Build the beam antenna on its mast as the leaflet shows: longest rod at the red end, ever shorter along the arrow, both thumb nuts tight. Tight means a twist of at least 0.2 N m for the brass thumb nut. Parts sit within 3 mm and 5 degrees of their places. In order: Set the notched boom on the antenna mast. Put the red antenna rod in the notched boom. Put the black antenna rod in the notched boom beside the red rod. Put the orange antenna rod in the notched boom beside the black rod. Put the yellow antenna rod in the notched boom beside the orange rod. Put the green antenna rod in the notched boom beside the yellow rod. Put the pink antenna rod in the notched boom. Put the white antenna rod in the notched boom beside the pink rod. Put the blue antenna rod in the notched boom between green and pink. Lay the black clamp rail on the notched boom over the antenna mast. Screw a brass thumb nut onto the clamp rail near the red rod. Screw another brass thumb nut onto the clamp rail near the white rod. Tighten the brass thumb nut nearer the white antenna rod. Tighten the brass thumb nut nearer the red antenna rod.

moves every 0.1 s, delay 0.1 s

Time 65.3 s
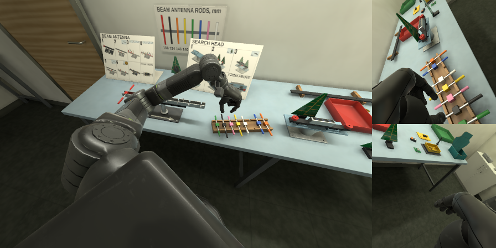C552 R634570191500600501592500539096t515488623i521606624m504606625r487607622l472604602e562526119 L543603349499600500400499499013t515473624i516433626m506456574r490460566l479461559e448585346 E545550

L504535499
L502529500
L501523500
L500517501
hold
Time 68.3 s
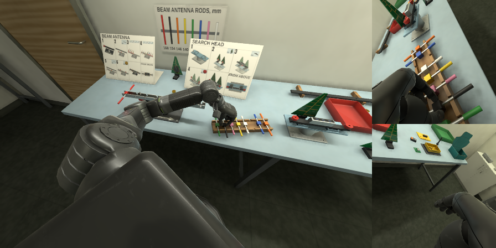C552 R634570191500600501592500539096t515488623i521606624m504606625r487607622l472604602e562526119 L544624349500600500400500498006t515468625i515438627m506457575r490460566l479461559e445593341 E545550

Lt501486495i502515494r500500497l500500497
L500495501t501484495i502514495m500500497
L500486501i502514495m500500497r500500497l501500497
L499473501m500500497r500500497
L498463502m500500497l501499498
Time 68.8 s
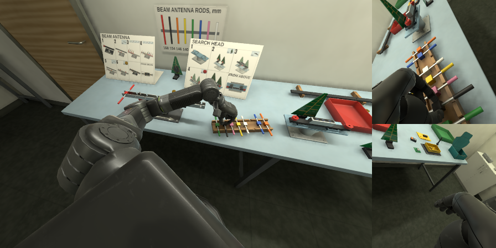C552 R634570191500600501592500539096t515488623i521606624m504606625r487607622l472604602e562526119 L544622349500600500400500498004t515468624i516440625m506456570r491460562l479461556e445593341 E545550

L494454503499501500500m500500497r499500497l500500498
L488448505499501499500
L478447508m500500497r500499497l500499498
L468450511500502498500
L458458515500503498500t502484495m500500497r500499498
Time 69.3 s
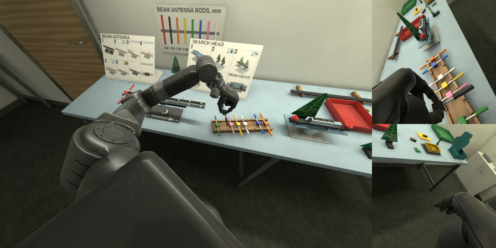C552 R634570191500600501592500539096t515488623i521606624m504606625r487607622l472604602e562526119 L538599351501600500400501499004t515467624i516440625m507456566r490459558l479460552e444585345 E545550

L451469517499504497500r499499498l500499499
L445481518499504498500
L442489519499504497500m500499499r500499499
L445495518499503498500
L454498516499503498500e448451479
